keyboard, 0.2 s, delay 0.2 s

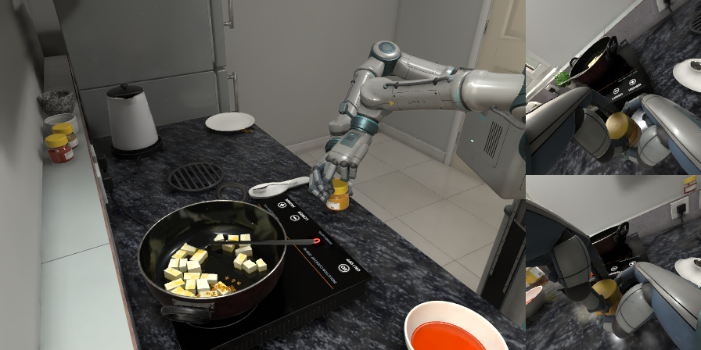R 165 513 777, 25 48 -84, -96 3 -27, 46, tips 18 14 123, 24 74 123, 6 75 123, -8 29 64, -17 31 56. L 169 480 772, 0 100 0, 74 0 68, 43, tips 17 -18 122, 25 -76 123, 11 -76 123, -7 -29 64, -17 -31 56. Camera 592, -1 50 86, 100 3 0

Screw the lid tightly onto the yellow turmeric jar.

R> x15 thumb -2 0 -1 L> e7 x16 thumb -2 0 -1
